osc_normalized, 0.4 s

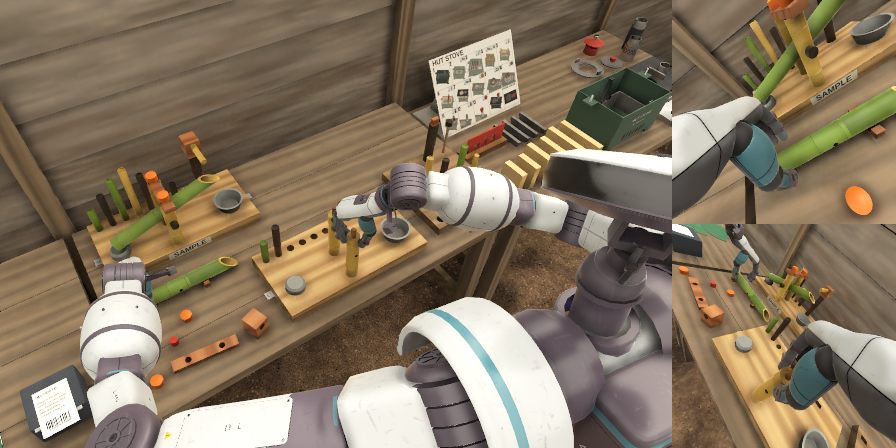R 595 77 968, 1 -1 -100, 75 66 0, 26, tips 21 34 153, 29 80 154, 6 80 154. L 731 615 837, 1 -1 -100, -99 -17 -1, 57, tips 22 -20 153, 30 -97 155, 6 -98 155. Base. Camera -144 451 1985, 60 -26 -76, -39 -92 1

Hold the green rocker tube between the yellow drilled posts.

[0.000, 0.000, 0.000, 0.000, 0.000, 0.000, 0.82, 0.000, 0.000, 0.000, 0.000, 0.000, 0.000, 0.000, 0.000, 0.000, 0.001, 0.001, -0.122, 0.000, 0.000, 0.000, 0.06, 0.001, 0.007, 0.000, 0.000, 0.009, 0.000, 0.000, 0.009, 0.000, 0.000, 0.000, 0.000]
